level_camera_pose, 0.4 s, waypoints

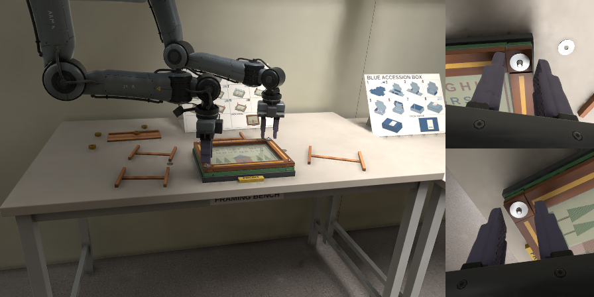R -38 405 956, 0 100 0, 8 0 100, 34. L 181 417 1206, 0 100 0, 100 0 -5, 34. Base. Camera 485, 1 37 93, 100 -3 0
R490601489500600500508500600034 L545604551500600500600500495034 B500500500

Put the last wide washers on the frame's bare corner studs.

R478597499500600500553500585045 L548598552500600500599500490042
